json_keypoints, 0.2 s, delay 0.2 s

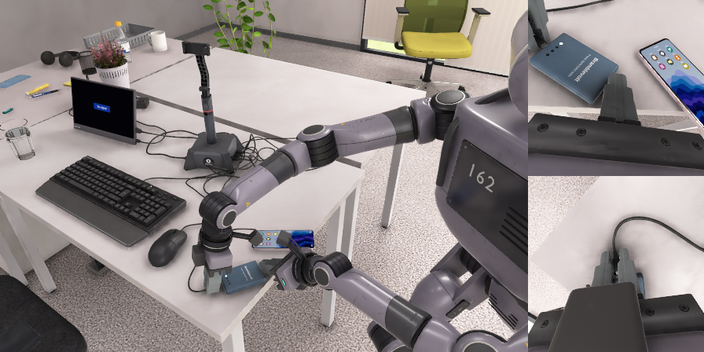R 625 -238 17, 18 1 -98, 7 -100 0, 11. L 492 -244 18, 42 -74 -53, -87 -50 0, 0. Camera 692 398 752, -25 -78 -58, -95 33 -3
{"right": {"points": [603.8, -239.0, 135.2, 624.0, -222.4, 17.1, 626.2, -253.2, 17.2]}, "left": {"points": [440.9, -155.5, 81.7, 482.9, -248.8, 18.2, 500.3, -238.9, 18.3]}}

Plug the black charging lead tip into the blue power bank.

{"right": {"points": [595.4, -239.4, 134.6, 616.0, -228.2, 16.5, 617.4, -248.1, 16.5]}, "left": {"points": [442.3, -155.5, 80.8, 484.3, -248.6, 17.2, 501.7, -238.7, 17.3]}}
